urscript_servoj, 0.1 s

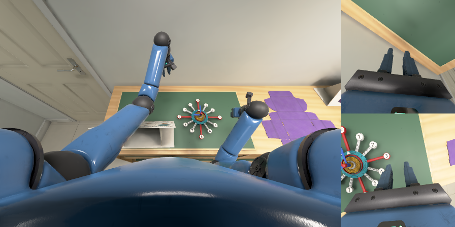R joints 28 0 137 1 -112 157, 410 -389 187, 38 -18 -91, -11 -98 15, 30. L joints -17 51 71 0 -113 42, 680 30 258, 15 -5 -99, -41 91 -10, 28. Torso joints 702. Base. Head 0 62. Camera 95 0 789, 47 0 -88, 0 -100 0
servoj([0.4946, -0.0040, 2.3943, 0.0216, -1.9589, 2.7372]) # right
rq_move(173) # right
servoj([-0.2999, 0.8846, 1.2340, 0.0013, -1.9638, 0.7316]) # left
rq_move(180) # left
set_torso([0.702])
set_base([0.000, 0.000, 0.0000])
set_head([0.0004, 1.0786])

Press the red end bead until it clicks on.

servoj([0.5067, -0.0046, 2.4042, 0.0041, -1.9522, 2.7386]) # right
servoj([-0.2997, 0.8848, 1.2332, 0.0011, -1.9632, 0.7314]) # left
set_base([0.000, 0.000, 0.0002])
